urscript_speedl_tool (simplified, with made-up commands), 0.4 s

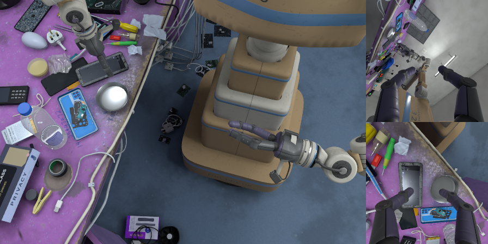R -260 896 565, 10 99 -5, 42 -9 -90, 54, tips 0 -37 146, 0 34 147. L 87 748 296, -94 -10 33, -13 -78 -62, 48, tips 0 32 146, 0 -32 147. Camera 1744, -4 92 39, 100 4 0

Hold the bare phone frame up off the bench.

right: speedl(in_tool([-0.009, -0.034, 0.014, 0.05, -0.05, 0.02]), a=5)
right: rq_move(124)
right: set_thumb([0.000, 0.000, 0.000])
right: set_index([0.000, 0.000, 0.000])
left: speedl(in_tool([0.000, 0.000, 0.000, 0.00, 0.00, 0.00]), a=5)
left: rq_move(157)
left: set_thumb([0.000, 0.000, 0.000])
left: set_index([0.000, 0.000, 0.000])
